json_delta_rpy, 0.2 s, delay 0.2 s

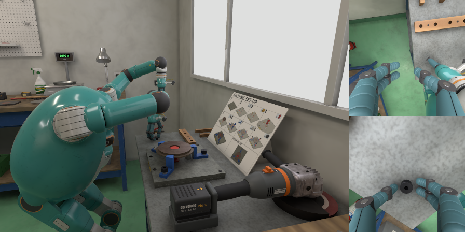R 352 219 17, 2 -1 -100, -59 -80 0, 37, tips 0 -28 145, 12 27 146, -12 27 146. L 395 358 190, 0 0 -100, -1 -100 0, 29, tips 0 23 145, 12 -23 147, -12 -22 146. Base. Camera 380 -960 455, 7 96 -26, 100 -7 -1

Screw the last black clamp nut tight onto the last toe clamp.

{"right": {"grip": 0.24, "thumb": {"thumb_x": 0.0, "thumb_y": 3.3, "thumb_z": -0.1}, "index": {"index_x": 0.0, "index_y": -3.9, "index_z": 0.3}, "middle": {"middle_x": 0.0, "middle_y": -2.6, "middle_z": 0.1}}}
